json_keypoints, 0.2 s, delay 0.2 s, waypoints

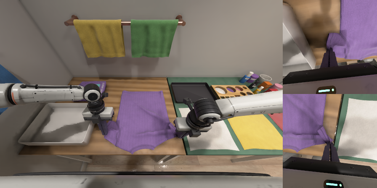R 303 -208 813, 0 -1 -100, 0 -100 1, 3. L 324 202 797, -30 0 -96, -1 -100 0, 3. Base. Head 0 50. Camera 147 0 1337, 64 0 -77, 0 -100 0
{"right": {"points": [302.6, -206.9, 933.2, 302.5, -196.0, 813.2, 302.5, -219.3, 813.3]}, "left": {"points": [359.2, 201.1, 911.8, 323.7, 190.3, 797.1, 323.8, 212.9, 797.1]}, "base": [0.0, 0.0, 0.000], "head": [0.001, 0.872]}

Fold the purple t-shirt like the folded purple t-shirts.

{"right": {"points": [302.7, -208.0, 933.6, 303.7, -197.0, 813.6, 303.8, -218.5, 813.6]}, "left": {"points": [359.1, 199.2, 909.8, 323.7, 188.2, 795.0, 323.7, 211.5, 795.2]}, "base": [-0.5, 0.0, 0.000]}
